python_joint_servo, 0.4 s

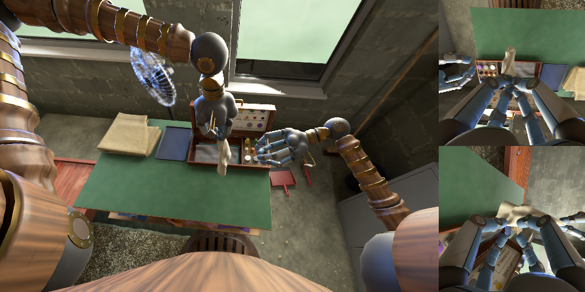R joints 87 46 -96 118 108 -83 -24, 461 -148 1094, -19 88 -44, 63 45 63, 37, tips 0 -28 179, 28 0 179, 0 29 179, -28 0 179. L joints 36 109 -92 132 102 -72 50, 460 30 1223, 0 -6 -100, -71 71 -4, 0, tips 0 11 181, 13 3 182, -1 -7 182, -14 -2 182. Torso joints 477. Camera 104 2 1708, 53 4 -85, 7 -100 0
right.servo_j([1.520, 0.801, -1.682, 2.064, 1.885, -1.446, -0.423])
right.gripper.move(0.037)
right.move_thumb(0.000, -0.028, 0.179)
right.move_index(0.028, 0.000, 0.179)
right.move_middle(0.000, 0.029, 0.179)
right.move_ring(-0.028, 0.000, 0.179)
left.servo_j([0.625, 1.897, -1.607, 2.309, 1.783, -1.264, 0.868])
left.gripper.move(0.000)
left.move_thumb(0.000, 0.011, 0.181)
left.move_index(0.013, 0.003, 0.182)
left.move_middle(-0.001, -0.007, 0.182)
left.move_ring(-0.014, -0.002, 0.182)
torso.move(0.477)

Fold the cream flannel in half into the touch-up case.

right.servo_j([1.531, 0.800, -1.694, 2.075, 1.871, -1.413, -0.409])
right.move_index(0.028, 0.000, 0.178)
left.servo_j([0.625, 1.905, -1.616, 2.296, 1.789, -1.256, 1.023])
left.move_thumb(0.000, -0.018, 0.162)
left.move_index(-0.028, 0.000, 0.151)
left.move_middle(0.000, 0.035, 0.153)
left.move_ring(0.028, 0.000, 0.151)
